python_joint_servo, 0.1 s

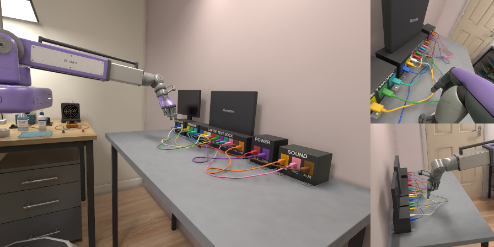R joints -17 84 147 -36 -80 112, 721 96 118, 25 9 -97, 10 -99 -7, 28, tips 15 15 122, 15 79 123, 6 36 86, -8 31 78, -18 32 70. Torso joints 682. Base. Camera 419 -914 248, 34 93 -14, 94 -34 5
arm.servo_j([-0.304, 1.465, 0.147, -0.629, -1.399, 1.962])
arm.gripper.move(0.028)
arm.move_thumb(0.015, 0.015, 0.122)
arm.move_index(0.015, 0.079, 0.123)
arm.move_middle(0.006, 0.036, 0.086)
arm.move_ring(-0.008, 0.031, 0.078)
arm.move_little(-0.018, 0.032, 0.070)
torso.move(0.682)
base.move(0.000, 0.000, 0.000)

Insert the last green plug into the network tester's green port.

finish()
